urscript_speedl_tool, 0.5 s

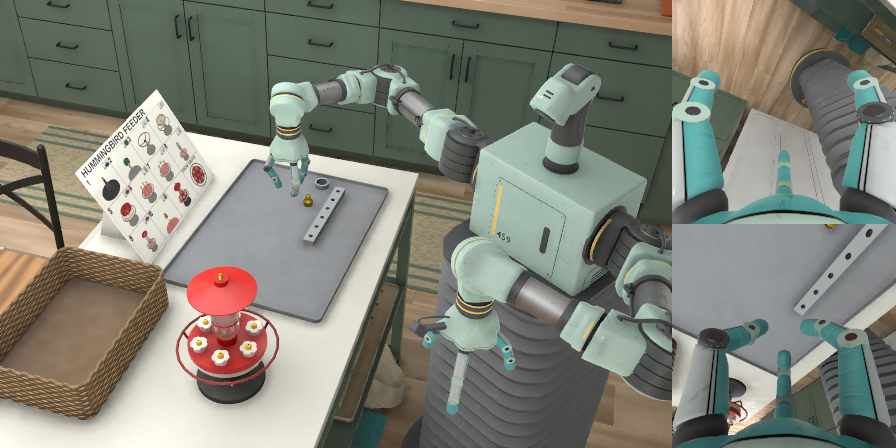R -101 1177 1619, 0 100 -1, 98 0 -21, 43, tips 0 -29 147, 25 15 146, -25 15 147. L 227 1038 900, 0 100 0, -65 0 76, 142, tips 0 82 147, 71 -41 147, -71 -41 147. Base. Camera 1362, 1 63 78, 100 -1 0

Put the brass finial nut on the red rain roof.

speedl(in_tool([0.230, 0.016, 0.117, 0.00, 0.01, -0.33]), a=5) # right
rq_move(178) # right
set_thumb([0.000, 0.000, 0.000]) # right
set_index([0.000, 0.000, 0.000]) # right
set_middle([0.000, 0.000, 0.000]) # right
speedl(in_tool([0.000, 0.000, 0.000, 0.00, 0.00, 0.00]), a=5) # left
rq_move(0) # left
set_thumb([0.000, 0.000, 0.000]) # left
set_index([0.000, 0.000, 0.000]) # left
set_middle([0.000, 0.000, 0.000]) # left
set_base([0.000, 0.000, 0.000])
